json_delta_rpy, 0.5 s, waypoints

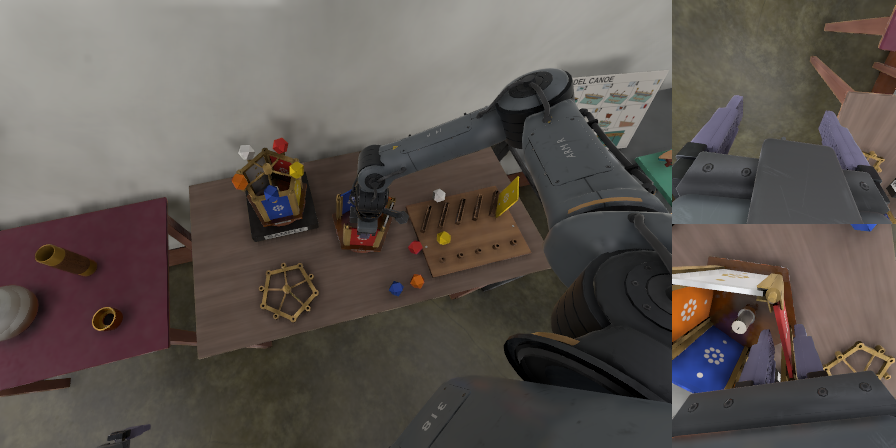R 386 -331 153, -1 -1 -100, -68 74 0, 26. L 341 399 196, 1 0 -100, 82 -58 0, 94. Base. Camera 203 -41 956, 29 -28 -92, -69 -72 0

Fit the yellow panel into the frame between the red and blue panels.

{"right": {"position": {"x": -13.4, "y": -28.6, "z": 70.0}, "rotation": {"roll": 0.0, "pitch": -0.2, "yaw": 5.5}}, "left": {"position": {"x": -0.1, "y": -0.4, "z": -0.2}}, "base": {"forward": 0.1, "left": 0.1, "turn_left": 0.0}}
